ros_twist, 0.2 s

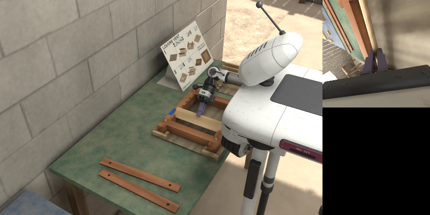R 526 -225 87, 0 71 -70, 0 -70 -71, 7. Base. Camera -81 1002 1171, 45 -66 -60, -84 -54 -4

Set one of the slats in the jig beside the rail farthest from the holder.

twist: {linear: {x: 0.001, y: 0.057, z: -0.056}, angular: {x: 0.00, y: 0.00, z: 0.00}}
gripper: {position: 0.000}
cmd_vel: {linear: {x: 0.000, y: 0.000}, angular: {z: 0.00}}
